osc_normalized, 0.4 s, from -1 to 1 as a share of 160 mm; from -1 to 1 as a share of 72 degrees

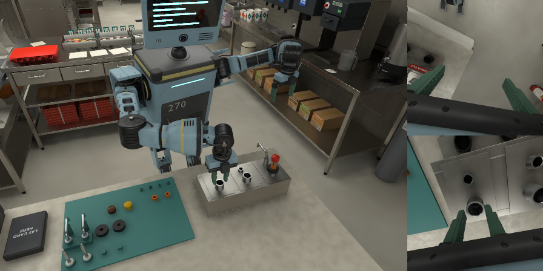R 522 -97 151, 0 0 -100, 22 97 0, 36. L 342 383 296, 0 0 -100, 0 100 0, 110. Base. Camera 1089 -547 906, -67 44 -60, 54 84 2

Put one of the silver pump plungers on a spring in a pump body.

[-0.026, -0.313, 0.069, 0.000, 0.000, 0.000, 0.35, 0.000, 0.000, 0.000, 0.000, 0.000, 0.000, -1.00, 0.000, 0.000, 0.000]
